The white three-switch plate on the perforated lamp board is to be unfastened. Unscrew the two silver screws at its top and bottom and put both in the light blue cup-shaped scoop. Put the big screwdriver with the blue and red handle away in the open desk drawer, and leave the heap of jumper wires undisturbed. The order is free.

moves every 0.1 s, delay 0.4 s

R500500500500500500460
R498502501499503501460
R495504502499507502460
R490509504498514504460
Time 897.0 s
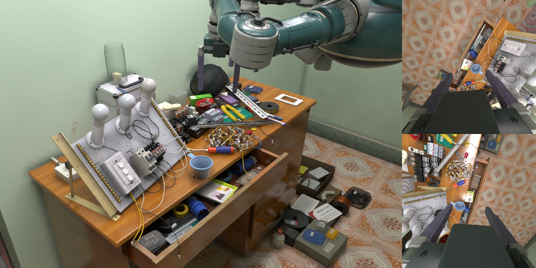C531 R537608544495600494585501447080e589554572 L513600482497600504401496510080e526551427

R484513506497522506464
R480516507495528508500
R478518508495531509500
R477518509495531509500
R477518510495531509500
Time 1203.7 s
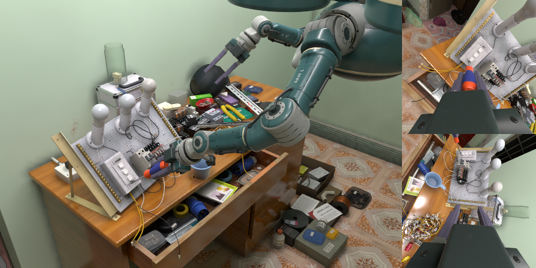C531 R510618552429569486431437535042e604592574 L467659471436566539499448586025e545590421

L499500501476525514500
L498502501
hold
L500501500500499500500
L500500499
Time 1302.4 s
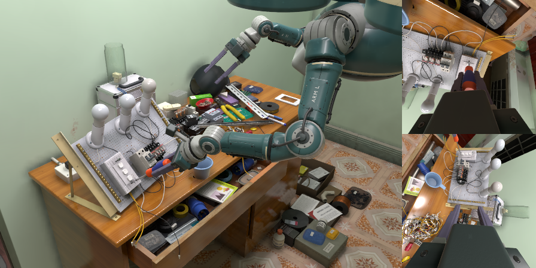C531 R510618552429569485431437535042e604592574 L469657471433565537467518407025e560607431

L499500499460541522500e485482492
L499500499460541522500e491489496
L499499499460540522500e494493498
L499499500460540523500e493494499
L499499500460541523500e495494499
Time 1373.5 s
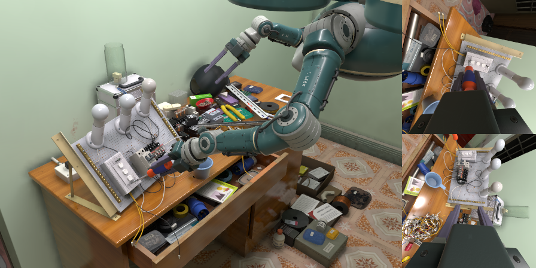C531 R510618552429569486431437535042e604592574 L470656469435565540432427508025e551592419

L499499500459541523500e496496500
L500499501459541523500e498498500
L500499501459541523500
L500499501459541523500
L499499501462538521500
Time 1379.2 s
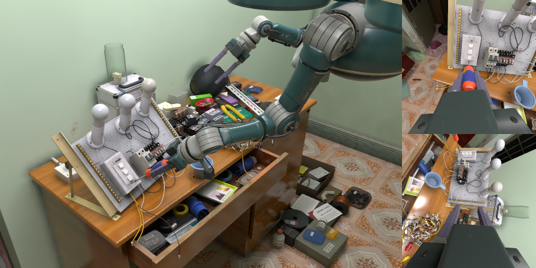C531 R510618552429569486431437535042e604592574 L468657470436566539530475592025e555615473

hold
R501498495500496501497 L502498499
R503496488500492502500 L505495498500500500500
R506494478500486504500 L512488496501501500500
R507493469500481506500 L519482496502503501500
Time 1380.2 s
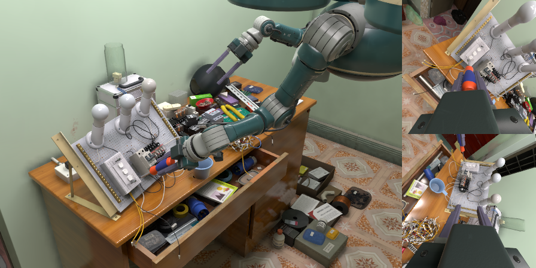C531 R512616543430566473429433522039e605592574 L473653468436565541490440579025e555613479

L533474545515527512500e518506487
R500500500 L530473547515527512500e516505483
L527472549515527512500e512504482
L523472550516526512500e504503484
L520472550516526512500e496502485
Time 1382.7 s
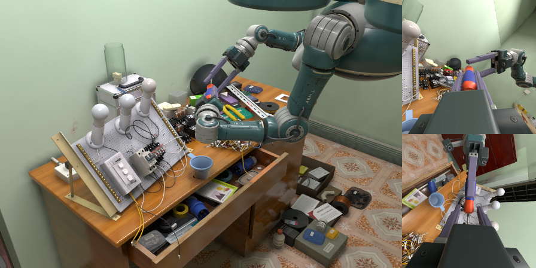C531 R509618528435560454431428504039e601593570 L509618522506499600572431495025e561617467

hold
hold
hold
hold
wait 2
L500500500500500500517
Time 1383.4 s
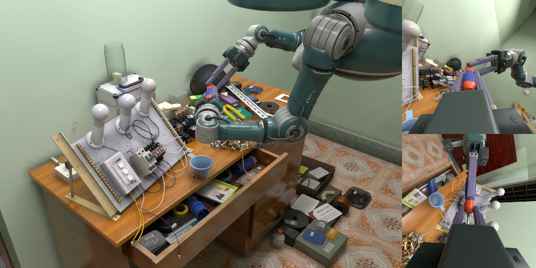C531 R509618528435560454431428504022e601593570 L509618522506499600572431495025e561617467

hold
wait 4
L500500497
L500500490e499500487
L499500479e498500478
L498501467e497498470
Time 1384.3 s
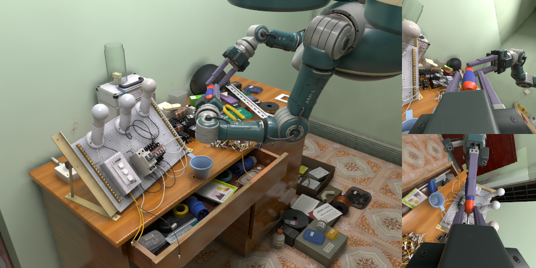C531 R509618528435560454431428504022e601593570 L509618522506499600572431495042e561617467

L498501460e496496464
L498500456e496493460
L498500462e496491464
L498500473e496492475
L499500485
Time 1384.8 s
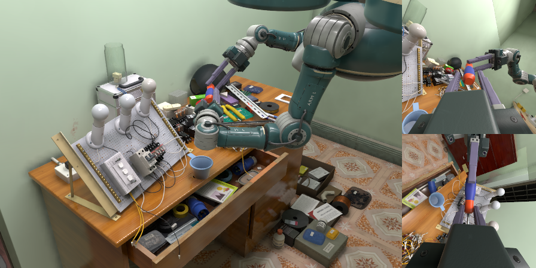C531 R509618528435560454431428504022e601593570 L509618512506499600572431495042e560617459

L500500494
hold
hold
R503502499499503497500 L495503499497500504478
R507506497497506492500 L489507498494499509500
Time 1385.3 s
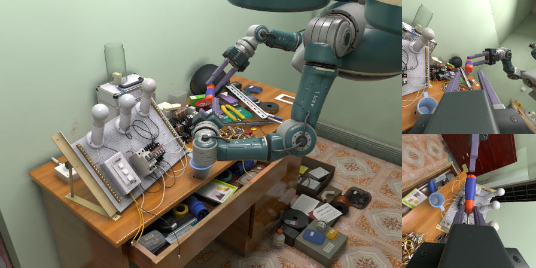C531 R509618528435560454431428504022e601593570 L508618497506499600572431495042e559613444

R513511494495511485500 L481511497489497515500
R518515491493515480500 L474515496485496520500
R522517490492517477500 L469516494483496524500
R524518490492518475500 L467516492482496526500
R524517490492518475500 L468514490481498527500
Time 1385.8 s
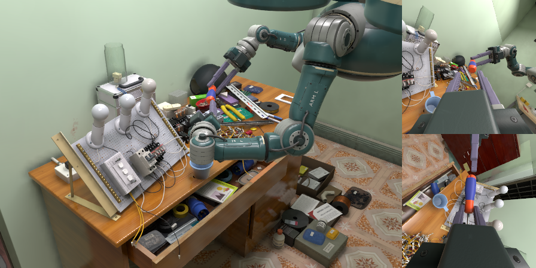C531 R511620527437564456426433510022e601593569 L505620497505505600578437499036e557612443

R521516491492517477500 L469512488481499527500e489494497
R516512492494513482500 L468510487481500528500
R511508495496509488500 L469507487481501527500
R506504497498504494500 L470505486481503527500
L471503485481504527500
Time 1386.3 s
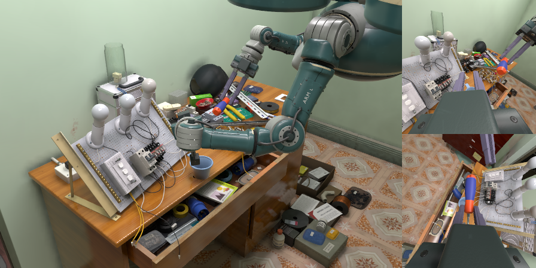C531 R522629522455581463414471542022e599595565 L489628493491534594597480517020e551609441

L472501485481505526500
L473499486480506526500
L474497486480507526500
L475495486480507525500e494495498
L476493487480508525500
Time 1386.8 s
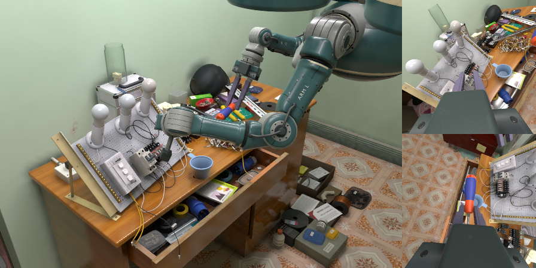C531 R526632520463585463416486552022e598595563 L473631486473554580594533510020e545605438

L477492489481509524500
L479490490480510524500
L480489492480510523500
L482488493479511523500
L483487495479512522500
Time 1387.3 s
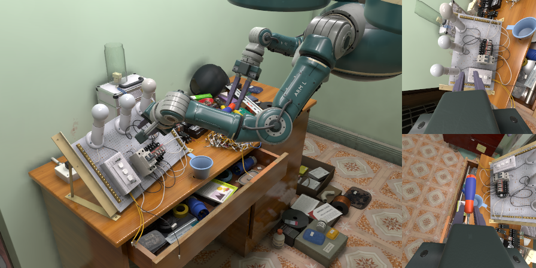C531 R526632520463585463416486552022e598595563 L460628479455563563569570479020e542601436

L484487497479512522500
L486486499479512522500
L488485501479513521500
L489485502479514521500
L490485505479514520500
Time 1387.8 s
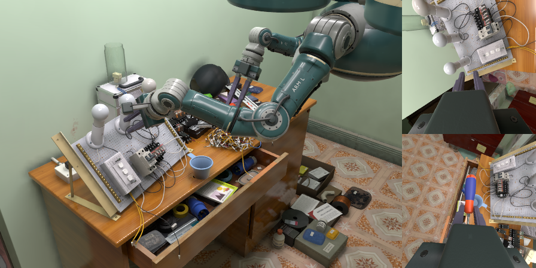C531 R526632520463585463416486552022e598595563 L450622476441563551530576442020e539597434

L493485508479514520500
L495485510479514520500
L497486511479514520500
L498486513479514519500
L499487514481513517500
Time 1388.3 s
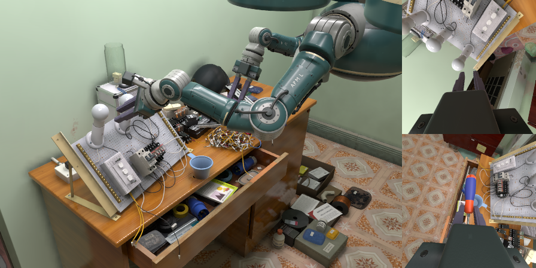C531 R526632520463585463416486552022e598595563 L445615477429555544487551415020e538594431

L500490511486511513500
L500494507491507509500
L500497504495504505500
hold
L500499500500500500500
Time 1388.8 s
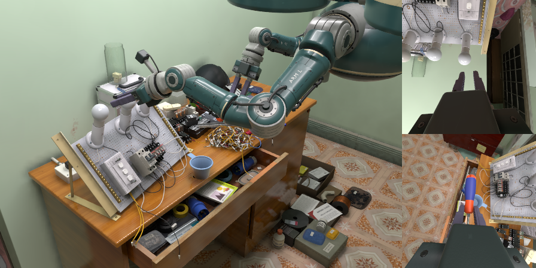C531 R526632520463585463416486552022e598595563 L443607483423546544455508411020e537591429

hold
hold
R500501500 L500502500
R500505500e500503502 L500506500e501507501
R500511500e500510502 L500511500e500513501
R500517500e500517501 L500516500e500519500
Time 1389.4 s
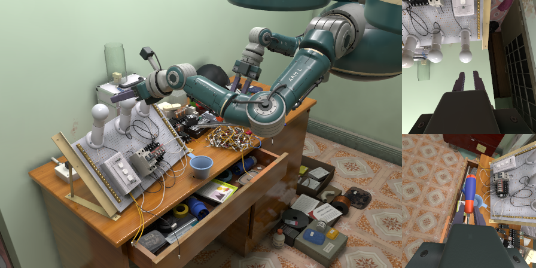C531 R526632520463585463416486552022e598595563 L443606485422544545450500413020e536589428

R500521500e500521500 L500521500e500522500
R500526500e501523500 L500526500e501524501
R500526500e501523500 L500527500e501524501
R500525500e501523500 L500526500e501523500
R500523500e501523500 L500523500e500522500
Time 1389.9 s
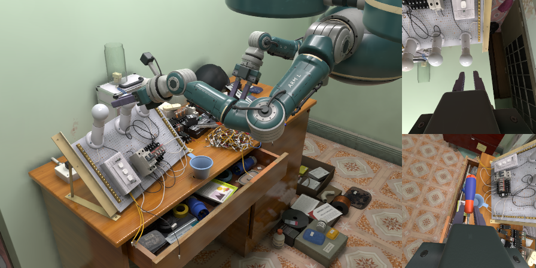C531 R526636520463585463416486552022e598599563 L443611485422544545450500413020e536594429

R500520500e500522500 L500520500e500521500
R500520500e500522500 L500520500e500522500
R500521500e500521500 L500521500e500522500
R500521500e500521500 L500521500e500521500
R500521500e500521500 L500521500e500521500
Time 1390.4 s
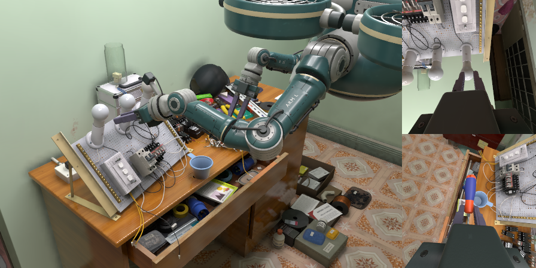C531 R526649520463585463416486552022e598611563 L443624485422544545450500413020e537606429

R500521500e500522500 L500522500e500521500
R500521500e500522500 L500522500e500521500
R500520500e500521500 L500521500e500521500
R500520500e500521500 L500521500e500521500
R500521500e500521501 L500520500e500521500
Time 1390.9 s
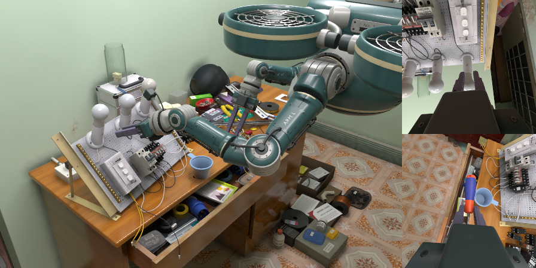C531 R526660520463585463416486552022e598622563 L443635485422544545450500413020e537617429

R500521500e500521501 L500520500e500521500
R500520500e500521500 L500520500e500521500
R500518500e499520500 L500518500e499520499
R500513500e499518501 L500514500e499517499
R500507500e499511501 L500508500e499511499
